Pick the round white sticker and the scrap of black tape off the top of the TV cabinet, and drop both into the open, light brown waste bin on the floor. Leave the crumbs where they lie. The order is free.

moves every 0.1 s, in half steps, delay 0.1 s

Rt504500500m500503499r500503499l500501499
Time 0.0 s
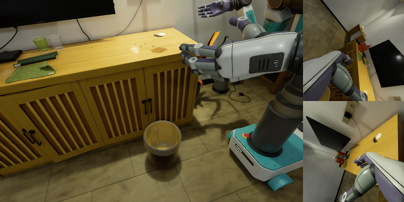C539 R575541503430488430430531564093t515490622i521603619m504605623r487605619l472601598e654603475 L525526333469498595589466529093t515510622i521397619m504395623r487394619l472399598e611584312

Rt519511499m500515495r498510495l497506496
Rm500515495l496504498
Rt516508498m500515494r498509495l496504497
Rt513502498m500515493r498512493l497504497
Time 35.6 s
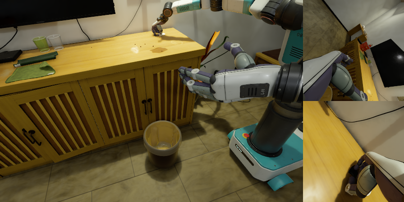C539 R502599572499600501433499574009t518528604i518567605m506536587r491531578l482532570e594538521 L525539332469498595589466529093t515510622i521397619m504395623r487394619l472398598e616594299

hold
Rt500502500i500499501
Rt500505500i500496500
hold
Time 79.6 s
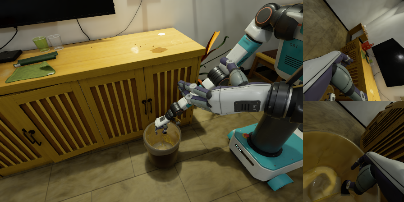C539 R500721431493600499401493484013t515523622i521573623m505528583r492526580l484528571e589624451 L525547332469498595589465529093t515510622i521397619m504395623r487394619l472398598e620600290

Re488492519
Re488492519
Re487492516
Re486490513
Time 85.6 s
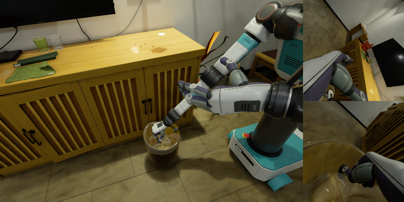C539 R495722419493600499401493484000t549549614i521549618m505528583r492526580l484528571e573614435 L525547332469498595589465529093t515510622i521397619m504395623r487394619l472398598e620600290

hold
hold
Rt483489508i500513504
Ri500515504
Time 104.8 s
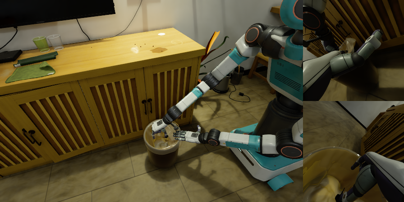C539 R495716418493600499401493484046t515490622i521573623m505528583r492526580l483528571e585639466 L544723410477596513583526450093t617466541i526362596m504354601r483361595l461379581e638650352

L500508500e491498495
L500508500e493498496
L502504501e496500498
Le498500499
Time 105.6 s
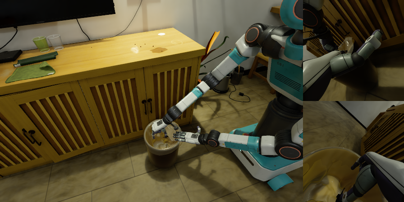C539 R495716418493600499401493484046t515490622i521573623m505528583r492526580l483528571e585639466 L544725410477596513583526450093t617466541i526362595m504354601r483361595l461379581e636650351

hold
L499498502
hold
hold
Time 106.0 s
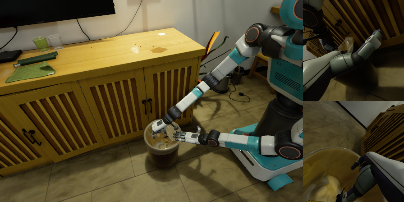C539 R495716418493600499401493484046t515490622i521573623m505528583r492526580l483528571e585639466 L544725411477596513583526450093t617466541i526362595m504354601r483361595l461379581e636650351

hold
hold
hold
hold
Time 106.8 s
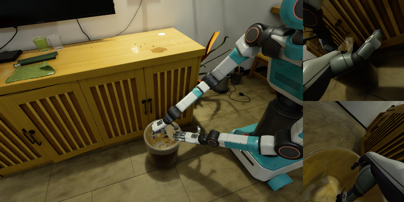C539 R495716418493600499401493484046t515490622i521573623m505528583r492526580l483528571e585639466 L544726411477596513583527450093t617466541i526362595m504354601r483361595l461379581e635650351

Le496500495
hold
hold
L503502499
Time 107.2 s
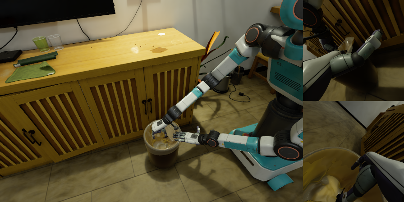C539 R495716418493600499401493484046t515490622i521573623m505528583r492526580l483528571e585639466 L544726411477596514583527450093t617466541i525361594m504354601r483361595l461379581e634650350

hold
hold
hold
hold
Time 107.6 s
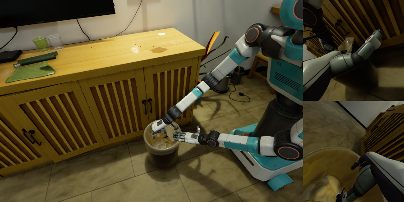C539 R495716418493600499401493484046t515490622i521573623m505528583r492526580l483528571e585639466 L544726411477596514583527450093t617466541i525361594m504354601r483361595l461379581e634650350

Li501502502
hold
hold
hold
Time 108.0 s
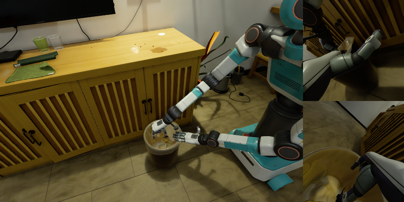C539 R495716418493600499401493484046t515490622i521573623m505528583r492526580l483528571e585639466 L544726411477596514583527450093t617466541i525361594m504354601r483361595l461379581e635650350

hold
hold
hold
hold
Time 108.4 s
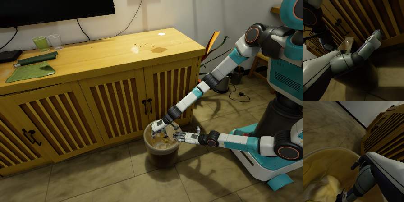C539 R495716418493600499401493484046t515490622i521573623m505528583r492526580l483528571e585639466 L544726411477596514583527450093t617466541i525361594m504354601r483361595l461379581e635650350

hold
hold
hold
hold
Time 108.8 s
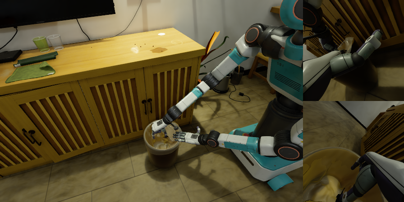C539 R495716418493600499401493484046t515490622i521573623m505528583r492526580l483528571e585639466 L544726411477596514583527450093t617466541i525361594m504354601r483361595l461379581e635650350

hold
hold
hold
hold
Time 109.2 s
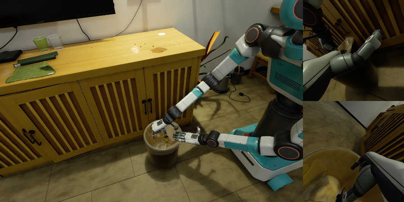C539 R495716418493600499401493484046t515490622i521573623m505528583r492526580l483528571e585639466 L544726411477596514583527450093t617466541i525361594m504354601r483361595l461379581e635650350

hold
hold
hold
hold
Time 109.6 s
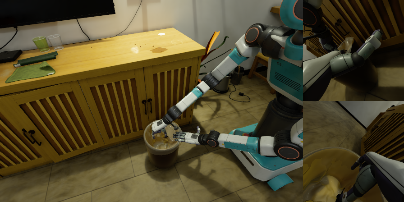C539 R495716418493600499401493484046t515490622i521573623m505528583r492526580l483528571e585639466 L544726411477596514583527450093t617466541i525361594m504354601r483361595l461379581e635650350

hold
hold
hold
hold
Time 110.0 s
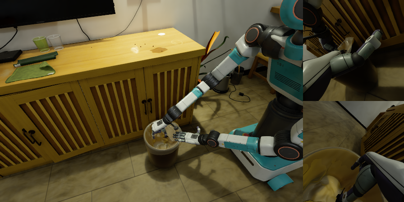C539 R495716418493600499401493484046t515490622i521573623m505528583r492526580l483528571e585639466 L544726411477596514583527450093t617466541i525361594m504354601r483361595l461379581e635650350

hold
hold
hold
hold
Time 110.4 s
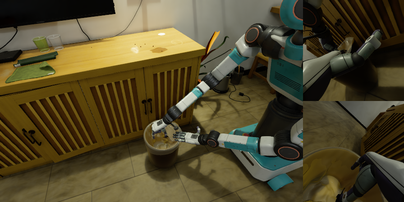C539 R495716418493600499401493484046t515490622i521573623m505528583r492526580l483528571e585639466 L544726411477596514583527450093t617466541i525361594m504354601r483361595l461379581e635650350

R496490503 L500504500
R492482503 L500506500
R489478503 L502506501
R489478503
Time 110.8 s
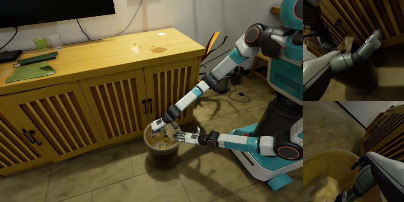C539 R494714418493600499401493484046t515490622i521573623m505528583r492526580l483528571e585639467 L544727411477596514583527450093t617466541i526360593m504354601r483361595l461379581e634650350

R487476503
R487476503
R487478503
R485480503
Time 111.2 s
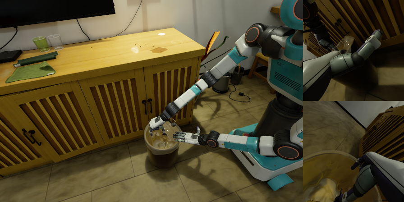C539 R491709419493600499401493484046t515490622i521573623m505528583r492526580l483528571e583638468 L544727411477596514583527451093t617466541i525360593m504354601r483361595l461379581e634650351

R482482504
R480484503
R480488503
R479490505 L503502499498500499500
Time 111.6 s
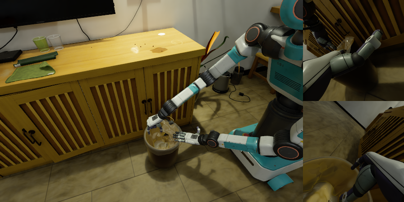C539 R487705420493600499401493484046t515490622i521573623m505528583r492526580l483528571e580636469 L544727411477596514583527451093t617466541i525360592m504354601r483361595l461379581e634650351

R477490506
R478492504
R478492504
R478492504
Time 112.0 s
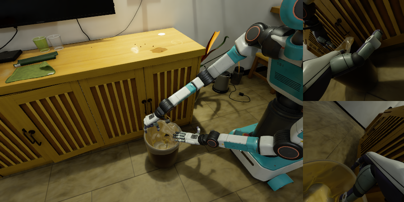C539 R482704421493600499401493484046t515490622i521573623m505528583r492526580l483528571e577634468 L544727411477596514583527451093t617466541i525360592m504354601r483361595l461379581e635650351

R478492504
R478494502
R488496501
hold
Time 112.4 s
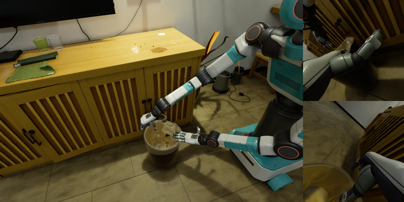C539 R477702422493600499401493484046t515490622i521573623m505528583r492526580l483528571e573633466 L544727411477596514583527451093t617466541i525360592m504354601r483361595l461379581e635650351

hold
hold
hold
hold
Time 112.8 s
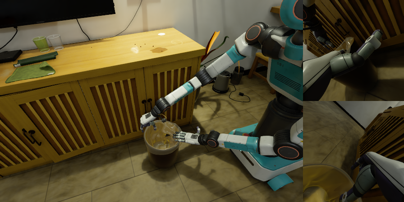C539 R477702422493600499401493484046t515490622i521573623m505528583r492526580l483528571e573632466 L544727411477596514583527451093t617466541i525360593m504354601r483361595l461379581e635650351

hold
R497480496499498506500 L501488498e499500488
R494460490499498511500 L503472499e506502480
R491448486498500512500 L504454497
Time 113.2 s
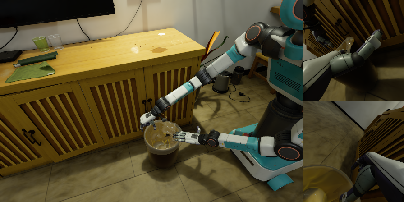C539 R477699421490600499402490483046t515490622i521573623m505528583r492526580l483528571e573632466 L544725410477596513583526450093t617466541i526362595m504354601r483361595l461379581e635650350

R491444486497500514500 L510448494
R491442486497498514500e505496516 L523450487503500504500
R491444486497498514500e502494514 L536460478505500507500
R491444486497498514500 L545468474505500507500
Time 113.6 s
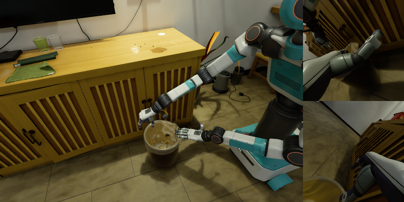C539 R474687418480598497404480483046t515490622i521573623m505528583r492526580l483528571e575632469 L548715408476596514582528451093t617466541i526362595m504354601r483361595l461379581e641651344

R491446486497498514500 L546472472505500507500
R491446486497500514500 L547476470504500509500
R491444486497500514500 L549476471504500509500
R491448486498498512500 L549476471505500507500
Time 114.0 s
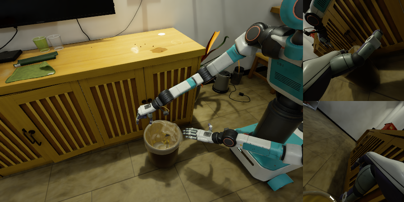C539 R472675415469595494407469483046t515490622i521573623m505528583r492526580l483528571e576632471 L559709402470594518580535452093t617466541i526363595m504354601r483361595l461379581e654650336

R492456489499498511500 L546476472505500507500
R497474494 L543478473503500506500
R501492498499500502500 L539480477503500506500
R500498500499500502500 L523488487
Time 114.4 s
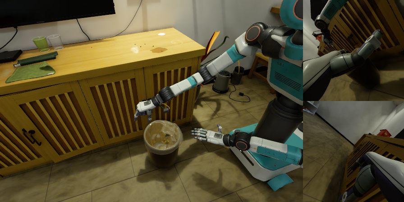C539 R470667413464593493409463482046t515490622i521573623m505528583r492526580l483528571e576632471 L568703396465591521578541453093t617466541i526363595m504354601r483361595l461379581e666648329

hold
hold
hold
Rt510507500i500508500m500502508r500503508l500501505
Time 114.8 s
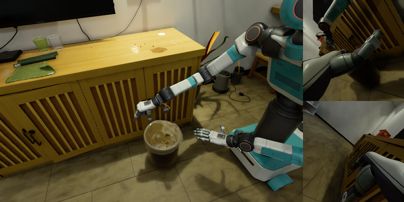C539 R470667413463593493409462482046t515490622i521573623m505528583r492526580l483528571e576632471 L570702395464591522578542454093t617466541i526363595m504354601r483361595l461379581e670646327

Rt517511499i500515499m501506511r499506511l500503507
Rt516509499i500515499m500507511r498507511l498505509
Rt513505498i500515498m500508511r498508510l497505509
Rt511501498m499509510r499509510l497506509
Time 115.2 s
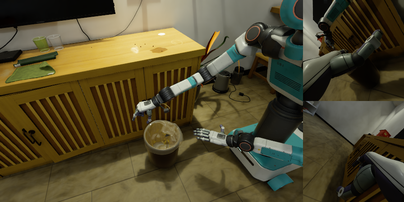C539 R470667413463593493409462482046t530499622i521587622m506533593r491532591l483531578e576632471 L570702395464591522578542454093t617466541i526363595m504354601r483361595l461379581e670646327

Rt511501498i500508499m499509510r499509509l498507508
Rt510500498i500505499m500510509r500510509l499508508
Rt510500498i500505499m501511509r498511508l499509507
Rt510500497i499504498m502511508r498511507l500509506
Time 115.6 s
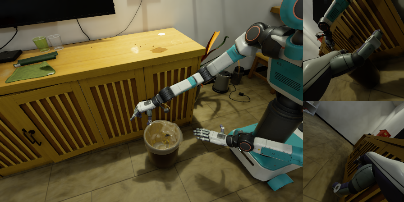C539 R470667413463593493409462482057t545500619i522600620m505545607r489545604l479540591e576632471 L570702395464591522578542454093t617466541i526363595m504354601r483361595l461379581e670646328

Rt511501497i500503499m500512507r500512507l499510506
Rt511501496m499513507r500513506l499510505
Rt510501496m499513506r500513505l499511505
Rt510501495m499514505r500514504l499511504
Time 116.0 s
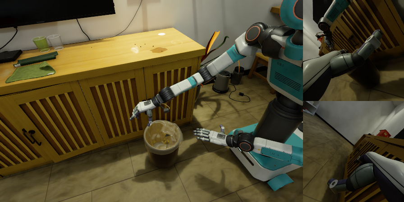C539 R470667413463593493409462482066t559501615i521603619m505561617r488561613l478553598e576632471 L570702395464591522578542454093t617466541i526363595m504354601r483361595l461379581e670646328

R500488500t510502495m500514504r500514503l498511503e503496495 L500492500499500502500e503494504
R500474500t508501496m500515503r499514502l498512502e509490487 L498478499e503482504
R500460500499500502500t506501497m500515502r499515501l498512502e513478480 L498464499e503468504
R500452500t504501498m500515501r499515500l498512501e514468478 L498454499e503460504
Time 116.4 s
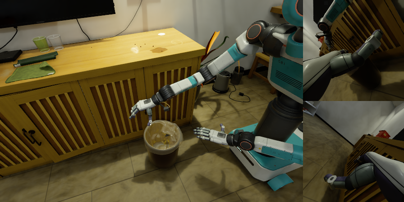C539 R470663413463592493409462482074t571503609i521603619m505580622r488579617l476568602e577631470 L570699395463590521577543453093t617466541i526363595m504354601r483361595l461379581e670645328

R500442500t504501498m500515500r499515499l498512500e511462479 L498446499e504458502
R500448500t504501498m500516499r499515498l498512499e509462482 L500448500e503458499
R500458500t504501498m500516498r499515497l497512498e507462486 L500456500e503460499
R500462500t505501496m500515497r499515496l497512497e509462487 L500462500e502462501
